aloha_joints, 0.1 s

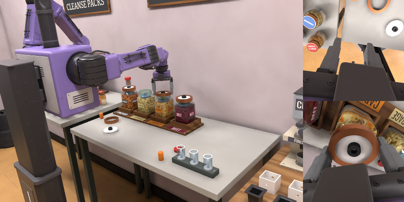R joints 91 0 74 41 -48 -96 -148, 634 -33 164, 0 0 -100, -60 80 0, 88. L joints 169 0 -16 129 17 -48 -7, 380 330 262, 0 0 -100, 0 -100 0, 46. Torso joints 800. Base. Camera -442 -1056 593, 66 69 -30, 70 -71 -9
[2.956, 0.000, -0.276, 2.251, 0.296, -0.833, -0.114, 0.49, 1.586, 0.005, 1.293, 0.710, -0.839, -1.683, -2.587, 0.93, 0.800, 0.000, 0.000, 0.000]

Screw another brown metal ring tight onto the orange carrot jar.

[2.954, 0.000, -0.276, 2.250, 0.296, -0.834, -0.113, 0.49, 1.582, 0.000, 1.287, 0.702, -0.839, -1.676, -2.568, 0.85, 0.800, 0.000, 0.000, 0.000]
